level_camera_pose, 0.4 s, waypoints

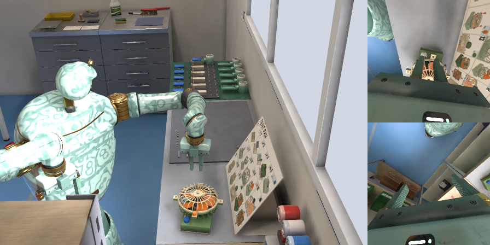R -406 835 965, 0 100 0, 63 0 78, 110. L 17 942 1270, 1 100 -1, 98 -1 -21, 24. Base. Camera 1113, -2 50 86, 100 3 0
R398709491500600500563500578110 L504736568501600499598499479024 B500500500

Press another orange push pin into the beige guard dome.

L507742605500600500597500477024
